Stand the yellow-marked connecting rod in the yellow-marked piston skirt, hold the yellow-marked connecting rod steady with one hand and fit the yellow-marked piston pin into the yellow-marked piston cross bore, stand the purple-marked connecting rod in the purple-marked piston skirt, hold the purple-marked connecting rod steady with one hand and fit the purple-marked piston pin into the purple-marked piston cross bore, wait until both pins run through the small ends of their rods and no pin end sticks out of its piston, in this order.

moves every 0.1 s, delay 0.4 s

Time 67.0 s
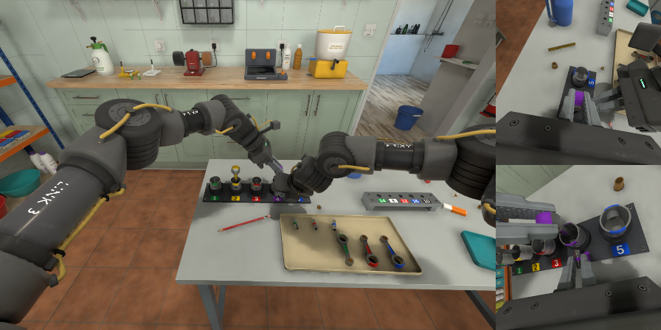C538 R525626373474582550595530500011e597548315 L527611385564577500500500400014e446545330

hold
R500500501499500501500
R500500501498499501500
R500500502498499502500
R500500502498499502500
R500501503 L500500499
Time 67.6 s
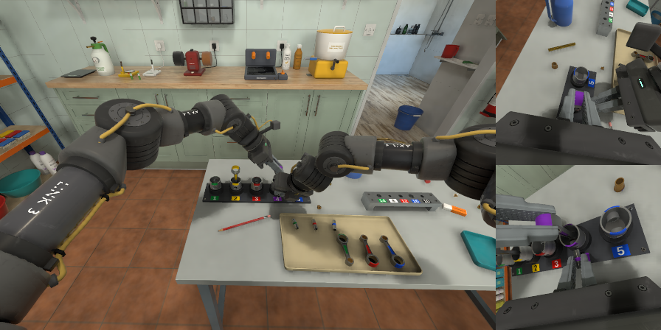C538 R525626374474583550595530500011e597548315 L527610385564577500500500400014e446545330

R500500503
R500500503
R500499503 L500499500
R500500503
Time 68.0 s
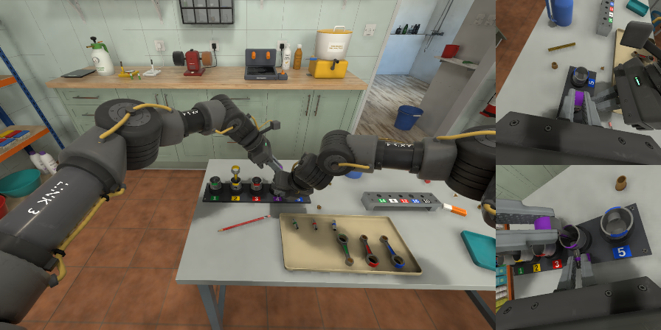C538 R525626374472583548595532500011e597549315 L527610385564577500500500400014e446545330

R499500503
R500500504
R500500504
R500500503
